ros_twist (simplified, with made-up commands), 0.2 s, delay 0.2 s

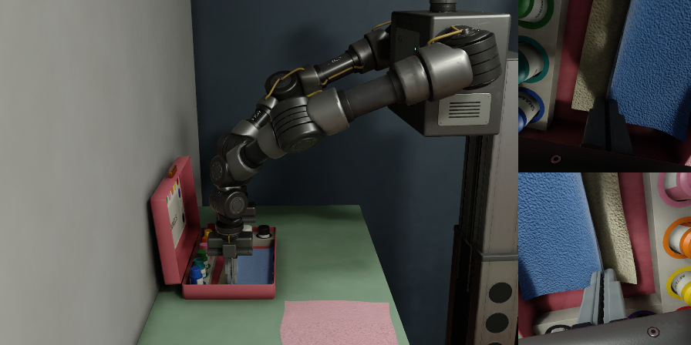R 571 -91 33, -1 1 -100, 100 -6 -1, 2. L 584 120 33, 0 0 -100, -100 5 0, 2. Camera 530 1444 723, -2 -96 -30, -100 2 -2

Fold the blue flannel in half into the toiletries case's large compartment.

right_twist: {linear: {x: 0.034, y: -0.003, z: -0.010}, angular: {x: 0.00, y: 0.00, z: 0.00}}
right_gripper: {position: 0.000}
left_twist: {linear: {x: 0.031, y: -0.003, z: -0.006}, angular: {x: 0.00, y: 0.00, z: 0.00}}
left_gripper: {position: 0.001}
